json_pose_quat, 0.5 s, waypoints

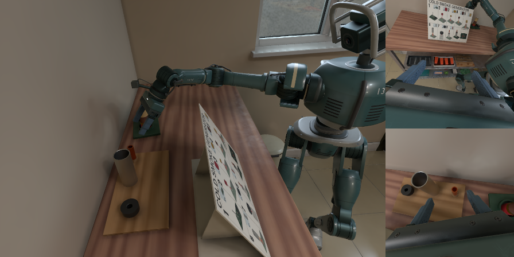R 421 -723 181, 45 -44 -78, -68 -73 2, 80. L 381 234 315, 12 -84 -52, -99 -16 3, 110. Base. Camera 971 -263 644, -74 -33 -58, -37 93 -5
{"right": {"position": [0.421, -0.723, 0.181], "rotation": [0.132, 0.878, -0.342, 0.308], "gripper": 0.080}, "left": {"position": [0.381, 0.234, 0.315], "rotation": [0.327, 0.671, -0.558, 0.363], "gripper": 0.110}, "base": [0.000, 0.000, 0.000]}

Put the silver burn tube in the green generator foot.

{"right": {"position": [0.516, -0.699, 0.178], "rotation": [0.096, 0.911, -0.279, 0.288]}}
